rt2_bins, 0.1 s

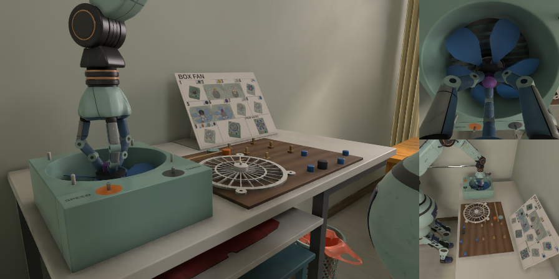R 482 288 89, -1 2 -100, -59 -81 -1, 22, tips 0 -18 146, 16 10 146, -18 10 146. Base. Camera -65 481 255, 75 -62 -22, -64 -77 -2

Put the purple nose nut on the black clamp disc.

0 128 129 128 129 128 128 242 128 128 128 128 128 128 128 128 128 128 128 128
